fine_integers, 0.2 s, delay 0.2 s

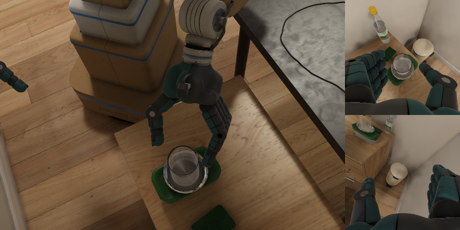R 612 -19 236, 56 62 -55, 83 -38 41, 156, tips 0 -96 181, 43 93 184, 14 93 184, -14 93 184, -43 93 184. L 563 471 208, 69 5 -72, 7 -100 0, 94, tips 0 62 180, 43 -58 183, 14 -58 183, -14 -58 183, -43 -58 183. Camera 831 602 934, -39 -22 -89, -33 94 -9
61249,-1946,23641,-20548,-16445,-14023,15640,0,-9583,18063,4273,9287,18367,1424,9287,18367,-1425,9287,18367,-4273,9287,18367,56290,47062,20762,-28858,-971,-11636,9428,0,6162,18021,4273,-5845,18341,1424,-5845,18341,-1425,-5845,18341,-4273,-5845,18341

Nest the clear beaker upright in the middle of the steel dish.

61276,-1971,23626,-20554,-16444,-14024,15640,0,-9581,18064,4273,9284,18368,1424,9284,18368,-1424,9284,18368,-4273,9284,18368,54610,46472,27731,-28398,-2540,-11350,9518,0,6225,18017,4273,-5888,18340,1424,-5888,18340,-1424,-5888,18340,-4273,-5888,18340
